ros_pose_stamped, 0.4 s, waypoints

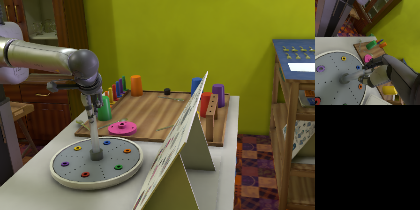R 539 -301 956, 0 0 -100, -28 96 0, 18, tips 12 23 105, 20 54 106, 5 54 106, -8 34 55. Base. Camera 944 -1129 1336, -23 90 -37, 97 23 -4
pose: {position: {x: 0.5386, y: -0.3009, z: 0.9558}, orientation: {x: -0.143, y: 0.990, z: 0.000, w: 0.000}}
gripper: {position: 0.0183}
thumb: {thumb_x: 0.0125, thumb_y: 0.0231, thumb_z: 0.1047}
index: {index_x: 0.0196, index_y: 0.0539, index_z: 0.1058}
middle: {middle_x: 0.0052, middle_y: 0.0541, middle_z: 0.1055}
ring: {ring_x: -0.0085, ring_y: 0.0340, ring_z: 0.0552}
base: {forward: 0.0000, left: 0.0000, turn_left: 0.000}

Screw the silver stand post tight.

pose: {position: {x: 0.5381, y: -0.3012, z: 0.9549}, orientation: {x: 0.086, y: 0.996, z: -0.004, w: 0.000}}
gripper: {position: 0.0012}
thumb: {thumb_x: 0.0137, thumb_y: 0.0345, thumb_z: 0.1011}
index: {index_x: 0.0194, index_y: 0.0473, index_z: 0.1036}
middle: {middle_x: 0.0052, middle_y: 0.0489, middle_z: 0.1035}
ring: {ring_x: -0.0085, ring_y: 0.0340, ring_z: 0.0532}
